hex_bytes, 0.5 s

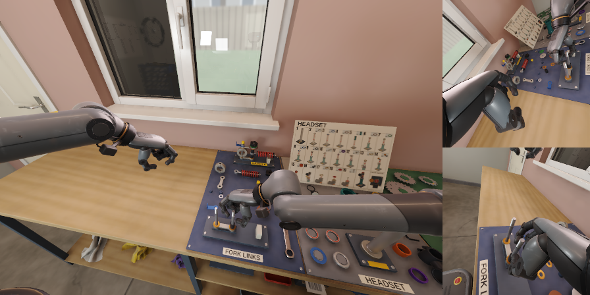R 39 484 266, -21 95 -25, -71 3 71, 11, tips 17 27 108, 26 66 109, 6 44 74, -13 40 66. L -200 335 367, 1 100 0, -79 1 -62, 13, tips 17 -25 108, 26 -67 109, 6 -44 75, -13 -40 67. Base. Camera 568, 0 58 81, 100 0 0

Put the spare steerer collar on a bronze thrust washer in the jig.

84C8C65097C07DC8ABE0D800800800800800800800800800800800800800800800800800800DC5800800800800800800800800800800800800800800800
